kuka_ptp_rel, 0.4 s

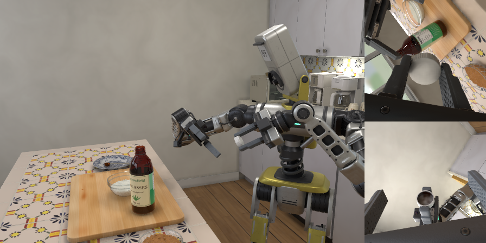R joints -1 66 22 128 -67 55 105, 395 -218 239, 51 80 -31, -70 17 -70, 110. L joints 66 11 -41 109 -106 77 54, 414 -102 272, 17 -85 -50, 52 51 -69, 38. Torso joints 422. Camera 1367 199 568, -86 -46 -22, -47 88 -2

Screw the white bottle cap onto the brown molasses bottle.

R: PTP_REL {A1 -3.62, A2 1.74, A3 8.80, A4 -2.34, A5 -5.62, A6 12.59, A7 -13.97}
R: GRIP(110.0)
L: PTP_REL {A1 -0.52, A2 0.84, A3 0.66, A4 5.71, A5 -7.38, A6 2.02, A7 19.97}
L: GRIP(28.4)
